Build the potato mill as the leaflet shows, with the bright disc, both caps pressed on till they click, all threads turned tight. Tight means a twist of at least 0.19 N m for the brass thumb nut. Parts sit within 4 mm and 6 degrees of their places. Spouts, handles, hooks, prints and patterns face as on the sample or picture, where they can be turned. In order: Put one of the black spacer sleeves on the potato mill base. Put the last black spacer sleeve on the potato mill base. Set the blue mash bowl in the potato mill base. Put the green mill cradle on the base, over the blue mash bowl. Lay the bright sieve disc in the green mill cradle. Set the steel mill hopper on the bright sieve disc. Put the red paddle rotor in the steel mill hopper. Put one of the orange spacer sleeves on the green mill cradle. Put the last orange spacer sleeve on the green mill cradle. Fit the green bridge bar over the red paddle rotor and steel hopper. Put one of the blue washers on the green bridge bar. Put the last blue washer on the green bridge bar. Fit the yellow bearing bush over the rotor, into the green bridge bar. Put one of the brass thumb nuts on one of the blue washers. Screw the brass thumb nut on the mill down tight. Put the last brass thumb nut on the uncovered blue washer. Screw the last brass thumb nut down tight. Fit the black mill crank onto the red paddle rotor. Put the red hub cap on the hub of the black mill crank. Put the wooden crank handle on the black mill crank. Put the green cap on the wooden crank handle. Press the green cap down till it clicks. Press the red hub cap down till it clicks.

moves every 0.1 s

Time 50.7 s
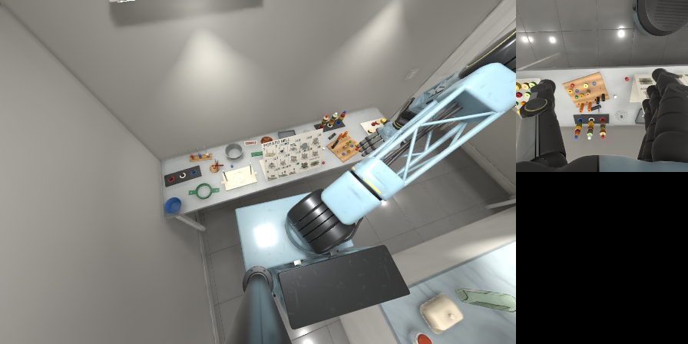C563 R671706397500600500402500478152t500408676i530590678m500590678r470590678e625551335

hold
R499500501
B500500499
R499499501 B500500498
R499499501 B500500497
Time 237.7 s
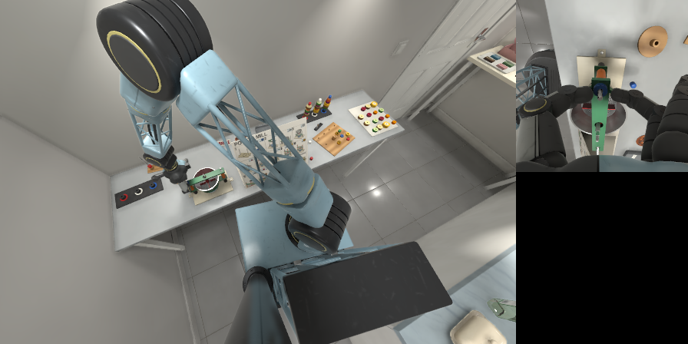C563 R405705341500600500460500592026t500474658i530623659m500524661r470624657e462537323

R500477500t500498500m500502500
R502460501500501500500
R507449502500503500500m500501499
R516440507500504500500
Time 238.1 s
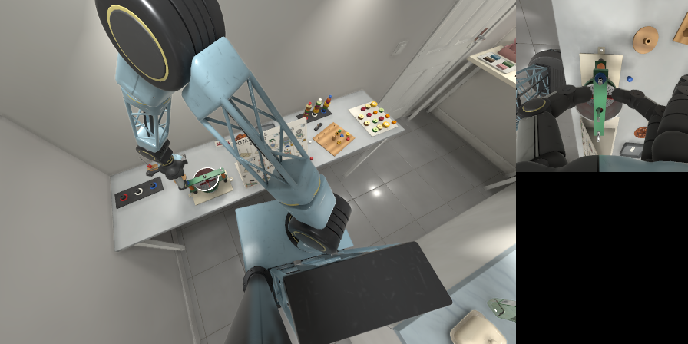C563 R406691341500600500462500592030t500472658i530623659m500526661r470624657e471528319

R527438511500505500500
R541446518500505500500
R553458523500505499500
R562475528499505499500
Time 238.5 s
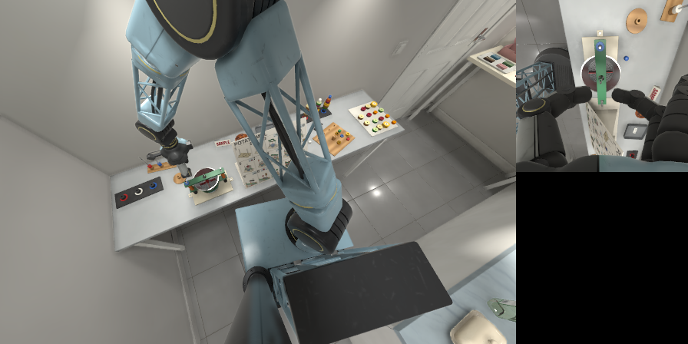C563 R421669348499600501468499595030t500472658i530623659m500525660r470624657e490514314

R567488530499505499500
R569498531500505499500
R569501530500505499500
R569503529500505499500
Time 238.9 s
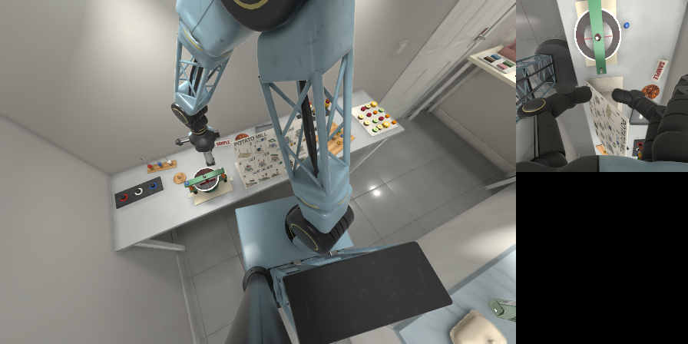C563 R447666360499600501474499597030t500472658i530623659m500525660r470624657e506508314

R569503530500505499500
R569504530500505500500
R568503530500505500500
R568503530501505499500
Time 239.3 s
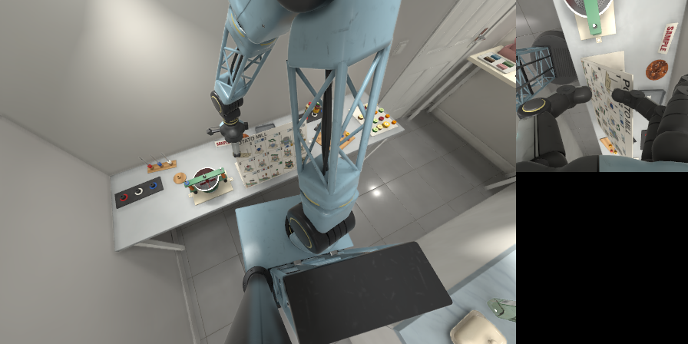C563 R475668371499600501481499598030t500472658i530623659m500525660r470624657e517506316

R568503530501505499500
R568503530500505499500
R568503530500505499500
R568503530500505499500
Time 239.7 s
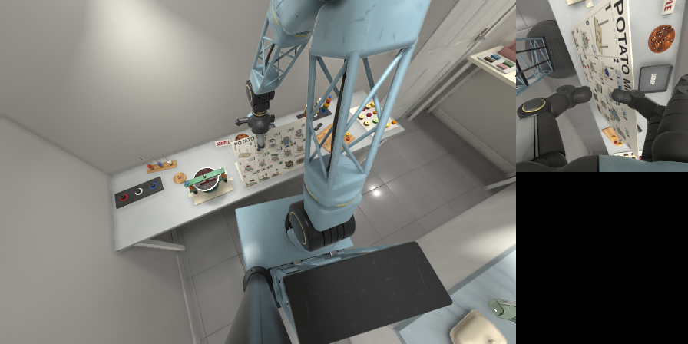C563 R499669382499600501487499599030t500472658i530623659m500525660r470624657e527506320

R568503530501505499500
R568503530501505499500
R568503530501505499500
R568503530500505499500
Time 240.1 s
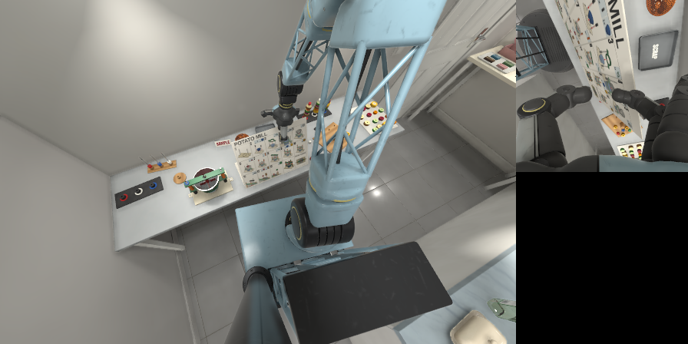C563 R527670394499600501494499600030t500472658i530623659m500525660r470624657e536508327

R568503530500505499500
R568503530501505500500
R568504530501505500500
R568504530501505499500
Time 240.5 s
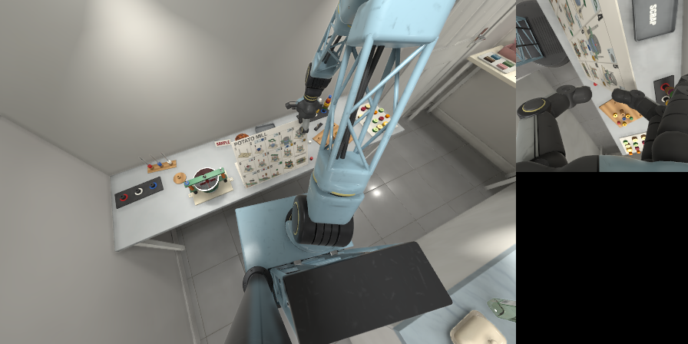C563 R558672407499600501502499600030t500472658i530623659m500525660r470624657e547512335

R568504530501504499500
R567503530501504499500
R568503529501505500500e534518521
R568503530501505499500e534520521
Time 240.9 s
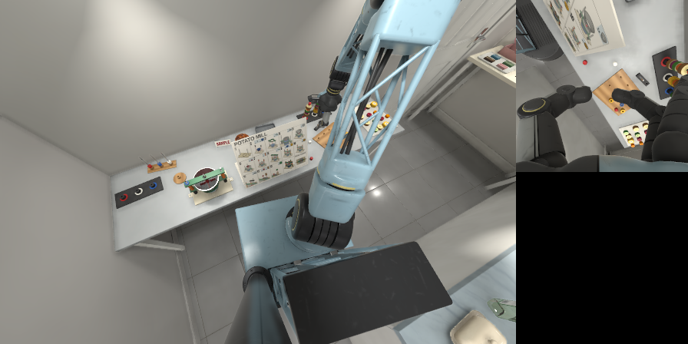C563 R582673418500600501507499600030t500472658i530623659m500525660r470624657e559519344

R568503530501505499500
R567503530501505499500
R567504530501505500500
R568508530501505500500
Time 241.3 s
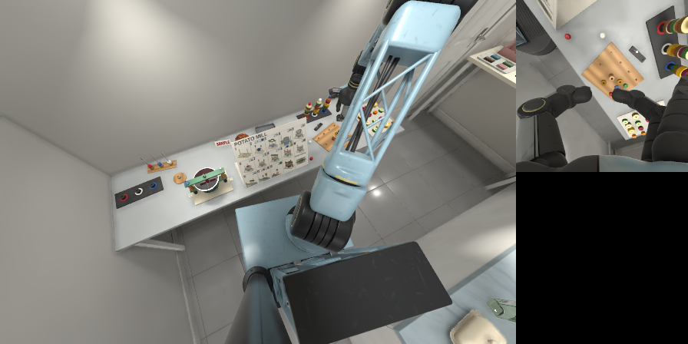C563 R613674431500600501515499599030t500472658i530623659m500525660r470624657e573529353

R567513530501505499500
R562525527501505499500
R556537525501505499500
R545552520501505499500
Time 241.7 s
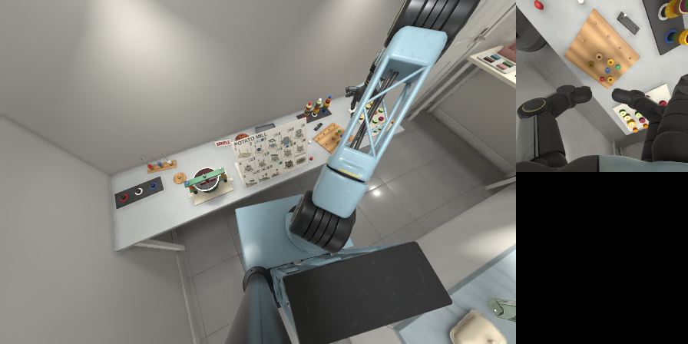C563 R638683442500600501522499598030t500472658i530623659m500525660r470624657e588546363

R534562516501505499500
R519569509501505499500
R509572504501504499500
R501569501501504499500
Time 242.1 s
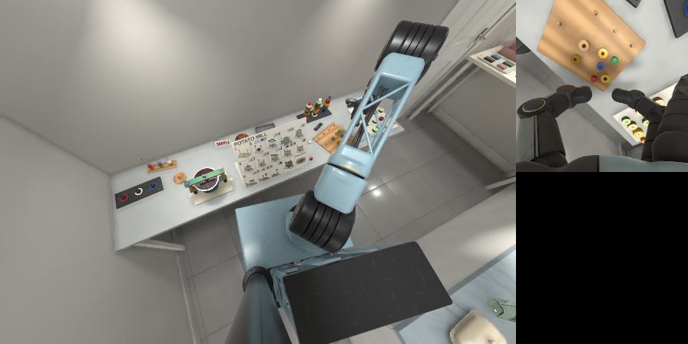C563 R648706446500600501528499596030t500472658i530623659m500525660r470624657e597567373

R499561500502504499500
R497546500502503499500
R498532500501502499500
R498516500
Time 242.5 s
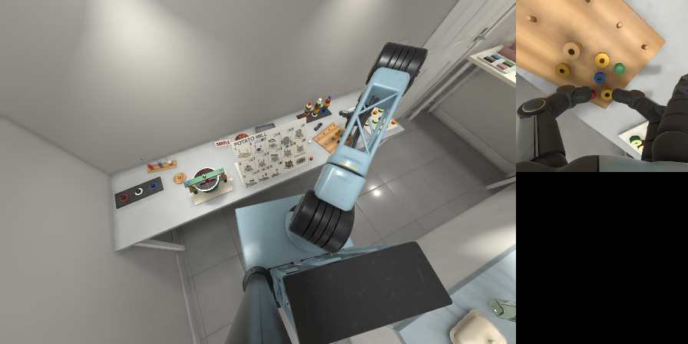C563 R648728446501600502532498595030t500472658i530623659m500525660r470624657e599580378

R498506500
hold
hold
hold
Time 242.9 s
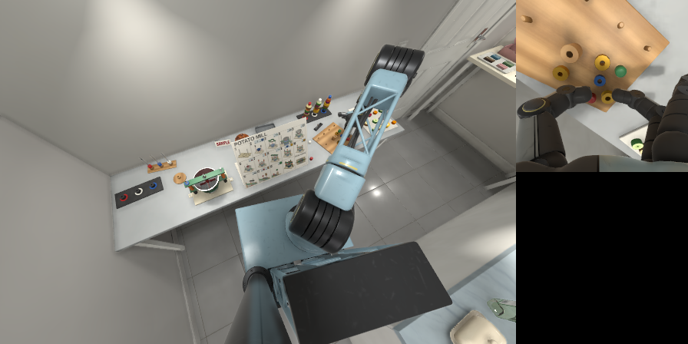C563 R648731446501600502533498595030t500472658i530623659m500525660r470624657e599581378

R500500500
R500501500
R500507499500499500500
R499514499500497500500
R500519498
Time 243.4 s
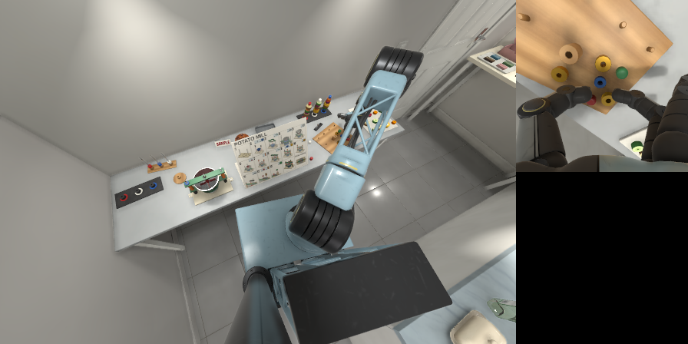C563 R648734446501600502531498595030t500472658i530623659m500525660r470624657e600582379

R500519499500498500500
R500516499
R499512500
R500505500
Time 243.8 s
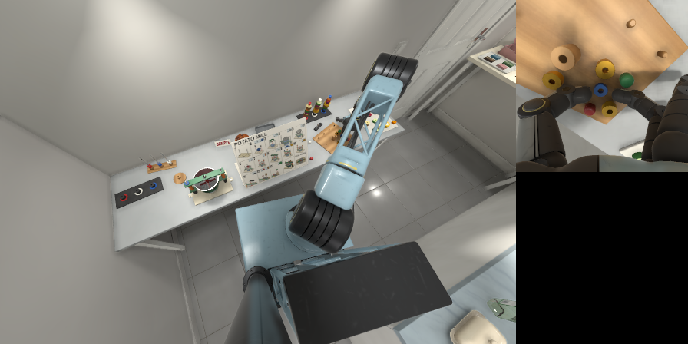C563 R648741446501600502529498596030t500472658i530623659m500525660r470624657e601587380

hold
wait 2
Rt500502500i500502498m500499500
Rt500506500m500495500
R501500500t500509500m500492500
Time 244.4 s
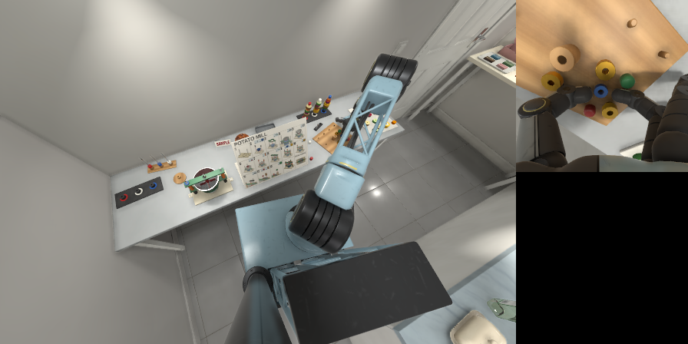C563 R648741446501600502529498596029t500473658i530622659m500525660r470624657e601588380

Rt500506500
Rt500501499i500502498m500498499r500499501
Rt500501498i500499501m500497498r500496503
Ri500497503r500494505
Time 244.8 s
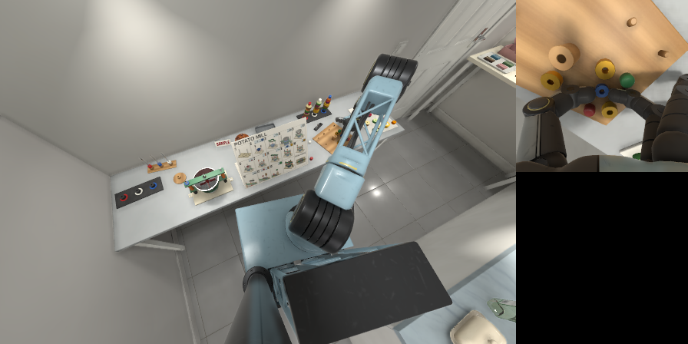C563 R648741446501600502529498596018t500478658i530621660m500520660r470624658e601588380

Rt500502499i500496503m500496499r500494505
Ri500496503r500492506
R500496499t500502500i500497502
R500492499t500503499i500494504m500495498r500493505
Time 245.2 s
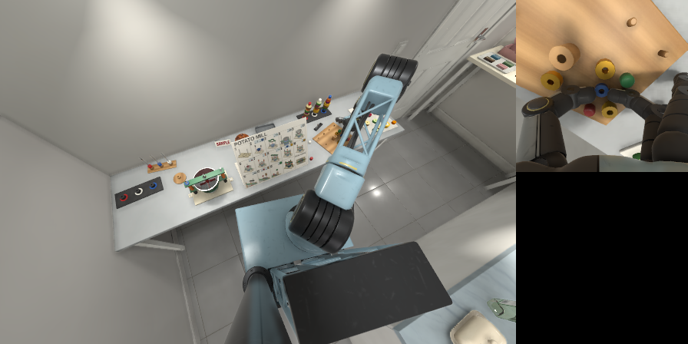C563 R648741446501600502529498596016t500479657i530617664m500518659r470616664e601587380

R500483500t500504499i500492505m500494498r500492505
R499475500500499500500t500505498i500492505m500493497r500492505
R499461501500498500500i500492505r500492505
R499451500500497501500i500492505r500492505
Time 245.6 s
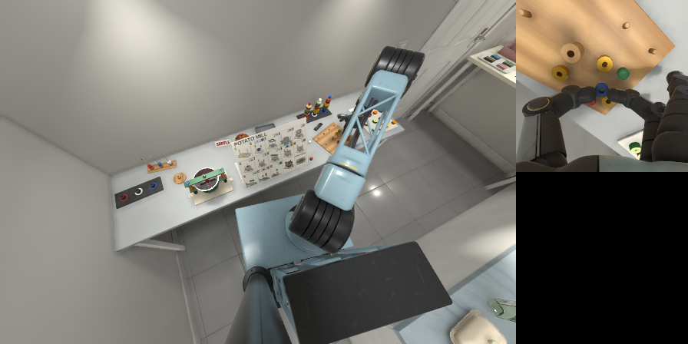C563 R648733446501600502528497596016t500479658i530609669m500518660r470607670e600580378

R500441500500496500500t500505498i500492505r500492504
R500440499499496500500i500492504
R496439498499495500500
R491441496499496501500i500496502r500496502
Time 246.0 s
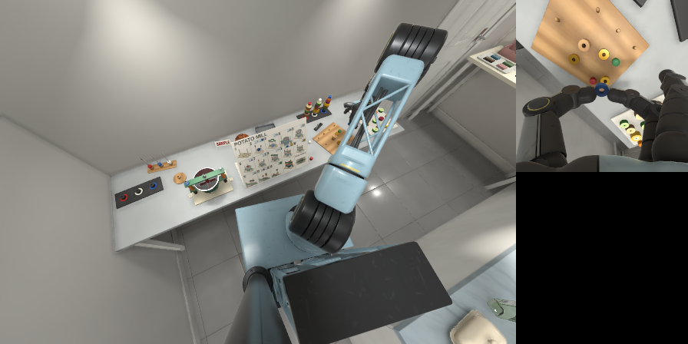C563 R648708446501600502522497597016t500479658i530598675m500518660r470598675e597564371

R483443493500496501500i500496502
R475447490499496500500
R466454486499495500500
R459461483499495500500
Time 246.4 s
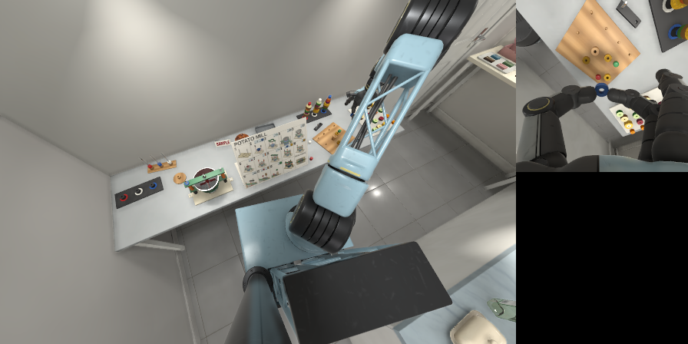C563 R638686442501600503516497599016t500479658i530595676m500518660r470595676e589546363

R453469479499496501500
R449476478499496501500
R446485477499496501500
R445490477499496500500
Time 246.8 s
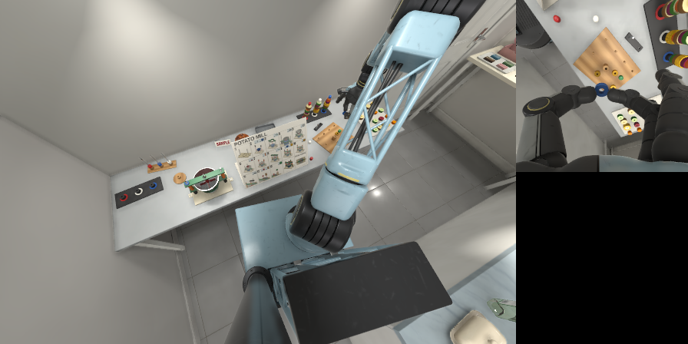C563 R619676433501600503511497599016t500479658i530595677m500518660r470595677e577531354

R445492476499496500500
R444492476499495501500
R445493476499495501500
R446493476499496501500
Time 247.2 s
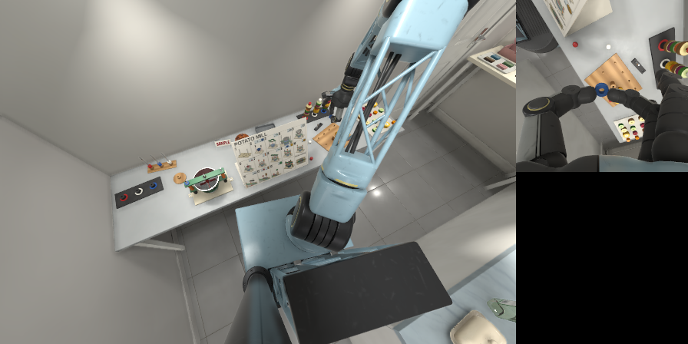C563 R597673424500600502504498600016t500479658i530595677m500518660r470595677e566522347

R445493476499496500500
R444492476499496500500
R445492476499495500500
R446493476499495501500
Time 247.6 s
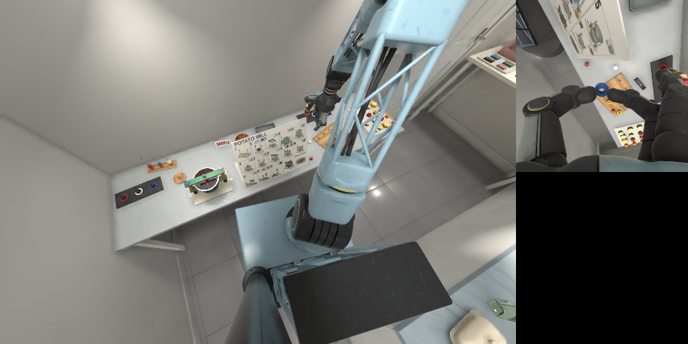C563 R574670414501600502498498600016t500479658i530595677m500518660r470595677e555514338

R446493476499496501500
R445493476499496501500
R445492476499496500500
R445493476499496500500
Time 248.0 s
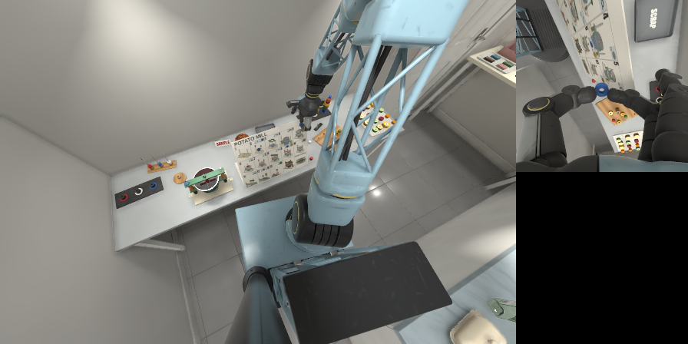C563 R555668406500600501493499600016t500479658i530595677m500518660r470595677e546509330

R445493476500496500500
R445493476500495501500
R445492476499495501500
R446492477499496501500
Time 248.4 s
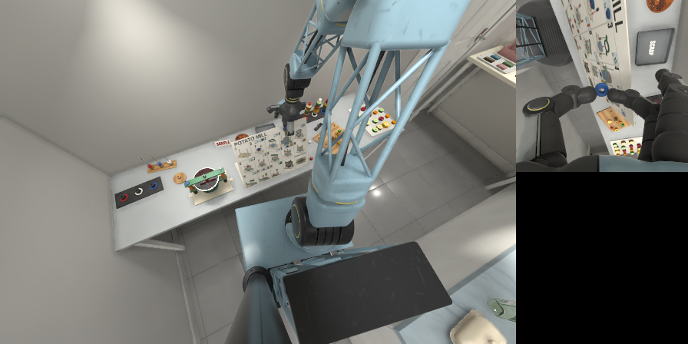C563 R533665396500600502487498599016t500479658i530595677m500518660r470595677e538505321

R446493477499496500500
R445493476500495500500
R445493476499495501500
R445493476499496501500
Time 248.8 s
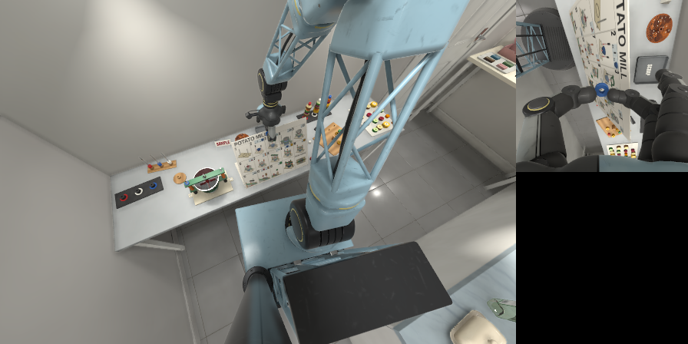C563 R508661385501600501480499598016t500479658i530595677m500518660r470595677e531503315

R446493477499496501500
R445493476500496500500
R445493476500495501500
R445493476499495501500
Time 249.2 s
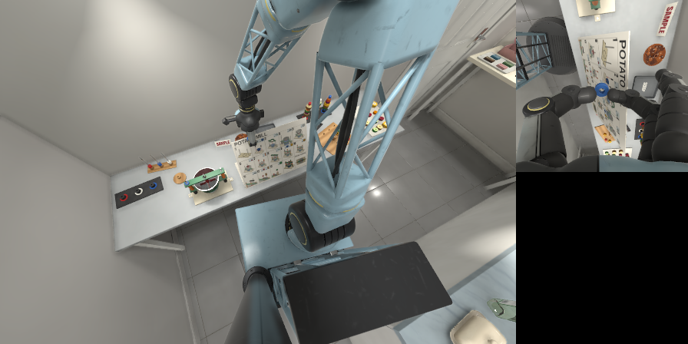C563 R486659376501600501474499597016t500479658i530595677m500518660r470595677e526503310

R446497476499496501500
R446502477499496500500
R447511477500496500500
R450521479500495501500
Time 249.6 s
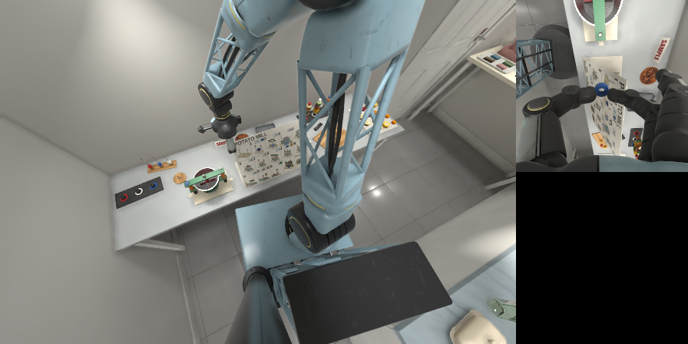C563 R464659366501600501469500595016t500479658i530595677m500518660r470595677e518504311

R458534482500495501500
R467544486499496501500
R478552490499496501500
R487553494500496501500
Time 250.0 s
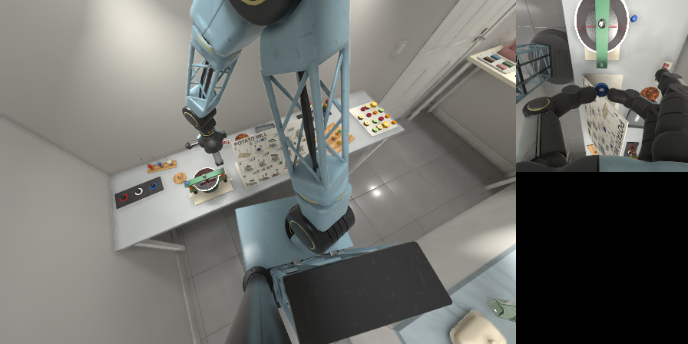C563 R449676360501600500463500593016t500479658i530595677m500518660r470595677e503512322

R495544497500497501500
R499532499500498501500
R501516501
hold
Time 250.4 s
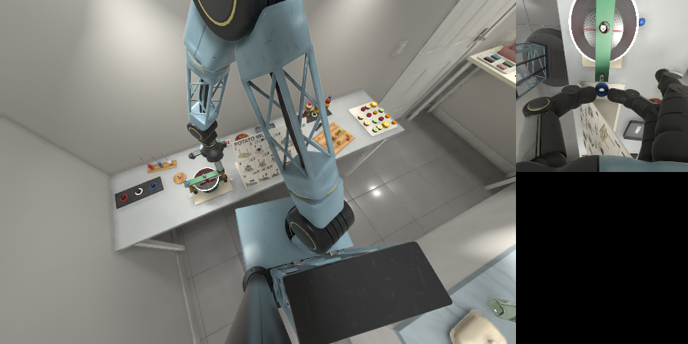C563 R448690359500600499460501592016t500479658i530595677m500518660r470595677e494519330

Rt500504498m500495498
R501500499t500503499i500504498m500497499r500504498
Ri500507496r500507496
R500504500t500502499i500509495r500509495
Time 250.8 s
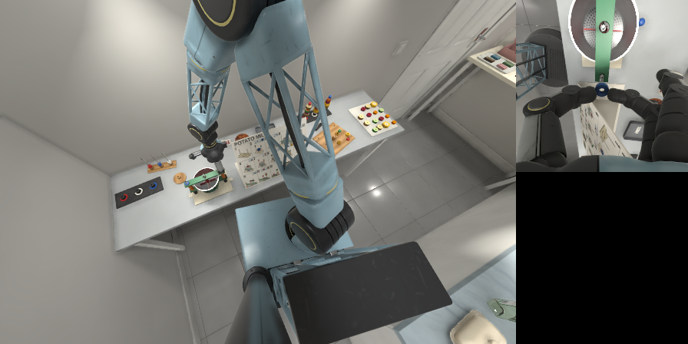C563 R448690359500600500460500592016t500479658i530597675m500518660r470597675e494519330

R501511500i500508496r500508496
R501517499
R501518499i500504498r500504498
R500516499
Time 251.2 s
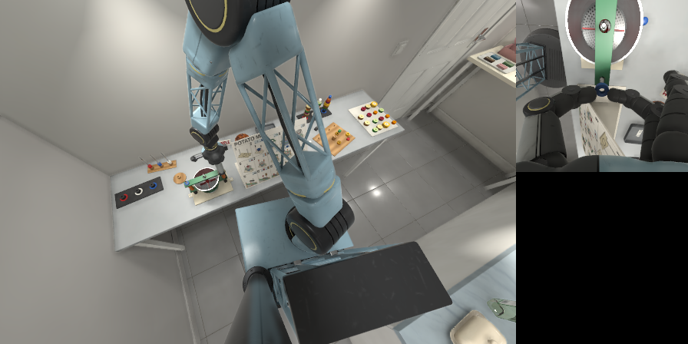C563 R448694359500600500460500592016t500479658i530605671m500518660r470605671e491522332

R501513500
R500513501
R500515500
R500515500
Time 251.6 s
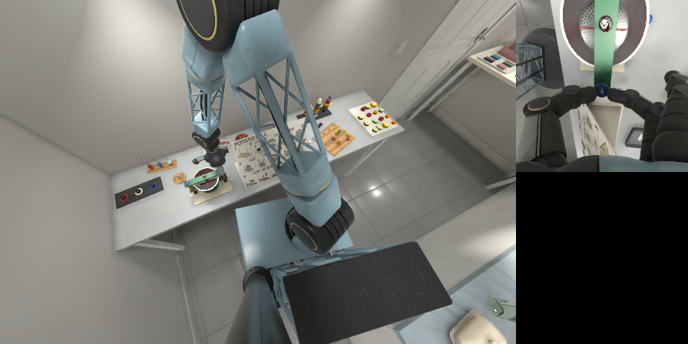C563 R448701359500600500460500592014t500480658i530606670m500517660r470606670e487526335

R500513500t500502499m500497499
R501508500
R500504500
hold
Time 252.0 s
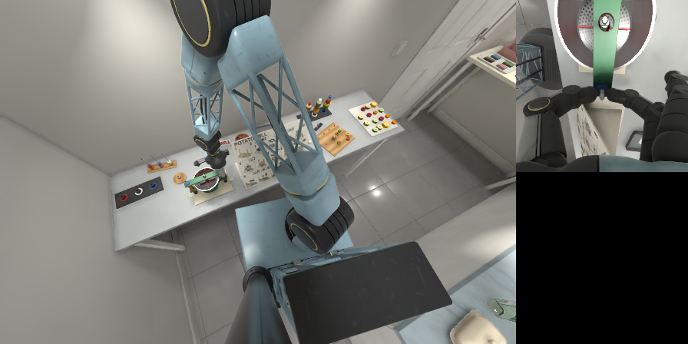C563 R448705359500600500460500592014t500480658i530606670m500517660r470607670e484528337

hold
Rt500503499
R501500500t500502499
Rt500497505i500503498m500503504r500503498
Rt500473519i500509494m500529519r500509494
Rt500445522i500515489m500557521r500515489
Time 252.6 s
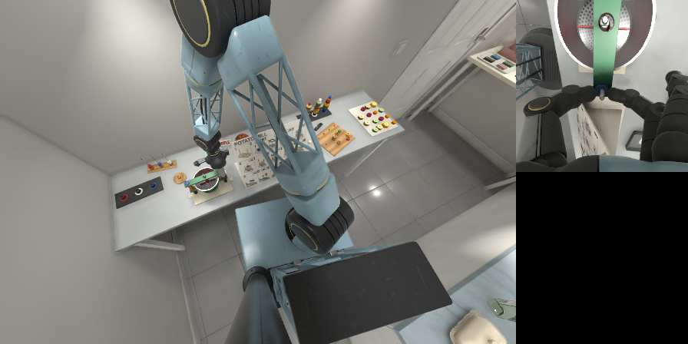C563 R448705359500600500460500592023t500475664i530609669m500522665r470609669e484528337

Rt500434513i500515489m500567513r500515489
Rt500452503i500511491r500511491
hold
Rt500488496i500501499m500508498r500501499
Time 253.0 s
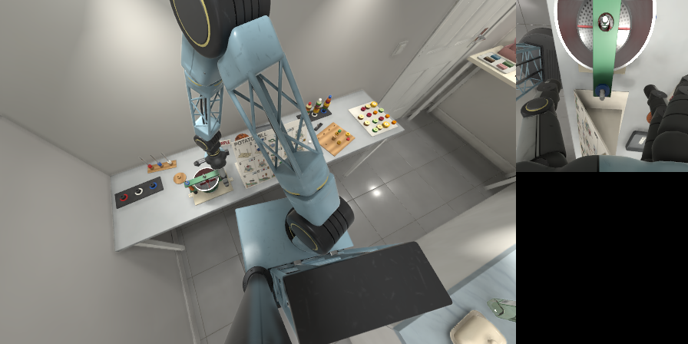C563 R448705359500600500460500592150t500414679i530623659m500587679r470623658e484528337

Rt500493497i500503497r500503498
R500498500t500497498i500503497m500499500r500502498
R500489500500499500500t500502499m500494500r500502498
R501478501500498500500t500507500m500491500
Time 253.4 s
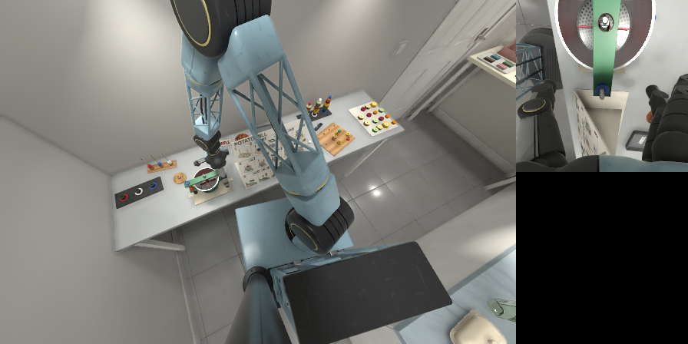C563 R448704359500600500459500591152t500410676i530621660m500587679r470624657e485527336

R505463503500497500500t500509499m500490499
R510453505500496500500t500510499m500490499
R518448510500495500500t500509499m500490499
R525451514500495500500t500508500m500490500
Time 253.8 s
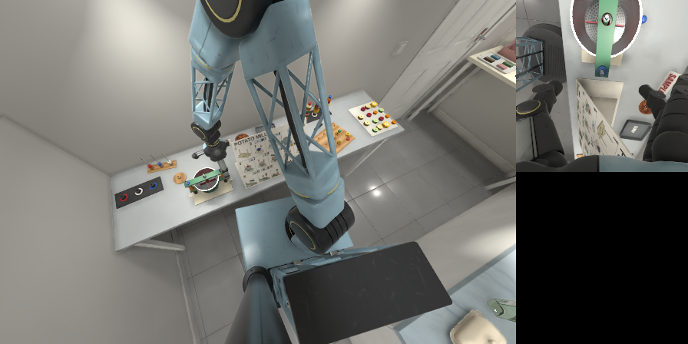C563 R452687361500600500454499589129t500421676i530621660m500574678r470625657e499517329

R535460521500495500500t500507500m500489500
R542470525500495500500t500507500m500489500
R548482528499495500500t500507500m500488500
R551491530499496500500t500508499m500488500
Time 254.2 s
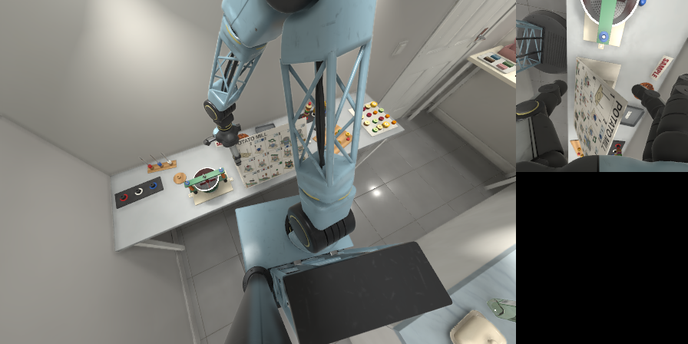C563 R468673371499600501448499585108t500429676i530621660m500561678r470625657e516509324

R552499531500496499500t500508499m500488500
R551503530500495499500t500508500m500501501e526501512
R551505529500495500500t500509500m500504500e526503515
R552505530501495500500t500509500e526504514
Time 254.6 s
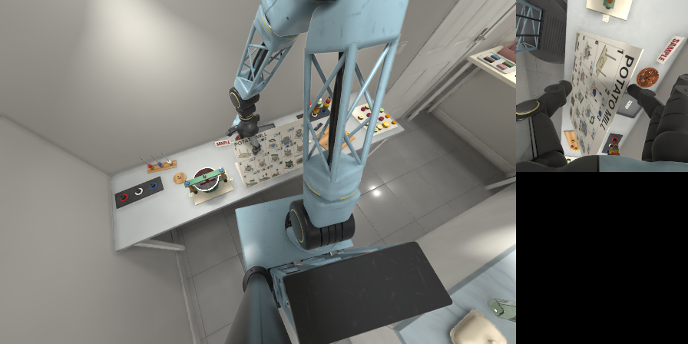C563 R488674383499600500443500582095t500438676i530621660m500556678r470625657e527509329

R552505531501496500500t500510500
R551505530501496499500t500509500
R551505530500495500500t500509500
R551505529500495500500t500509500
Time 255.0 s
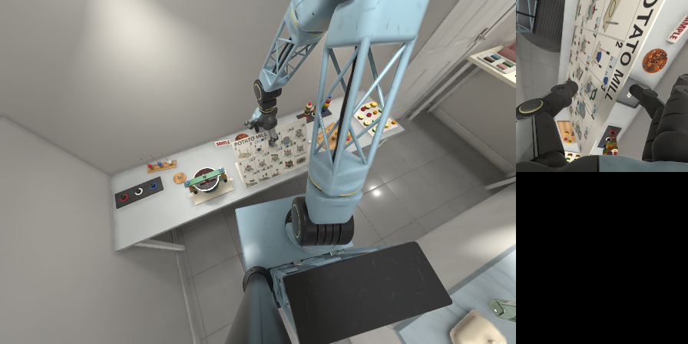C563 R507676393499600501438499578088t500447676i530621660m500558678r470625657e538512335

R552504530501495500500t500510500
R551505529501495499500t500511500
R551505529501495499500t500511500
R552505529500496500500t500503500m500498500
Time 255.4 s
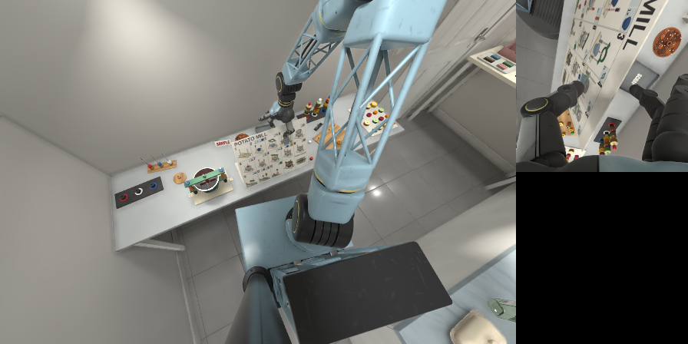C563 R530678406499600501432499573076t500459676i530621660m500558678r470625657e549515340

R553505527500496500500t500502499i500502498m500492500r500498502
R554505526501495500500t500501500i500504496m500498500r500500499
R554505524501495500500t500505500i500504496m500497500r500500499
R554505523501495500500m500496500r500501499
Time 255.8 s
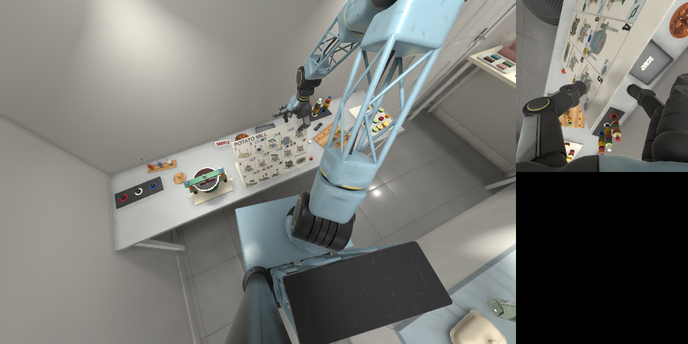C563 R552680417498600501427498568069t500462676i530620661m500554678r470623658e562520345

R555506522501495500500t500505500m500492500
R556506521501495499500m500489500
R556505519501496499500m500488500
R556505518500496500500m500488500
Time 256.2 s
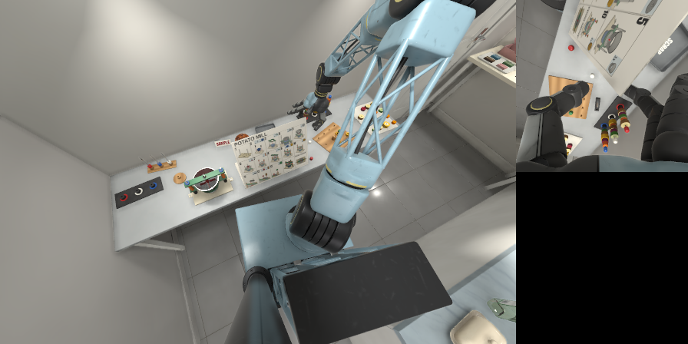C563 R574682425498600501422498563055t500466676i530620661m500544678r470625657e574526348

R557506516500495500500m500488500
R558506516501495500500t500502500i500504496m500498500
R557506515501495500500t500505499i500502498m500495499r500496503
R557505515501496500500t500500501i500505496m500498500r500499500
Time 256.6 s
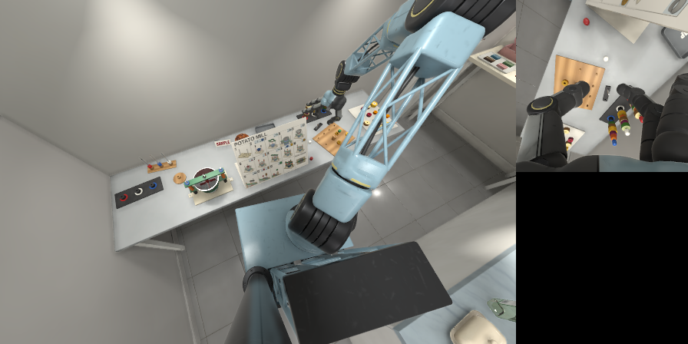C563 R597684432497600501418497558045t500468676i530619662m500536678r470624657e588533350

R557506515501495499500t500499500m500499500r500501500e533522502
R557506515501495499500t500501500i500504496m500496500r500501500
R557507515500495500500t500499500i500504496m500497500r500502499
R557507515500496500500t500499500
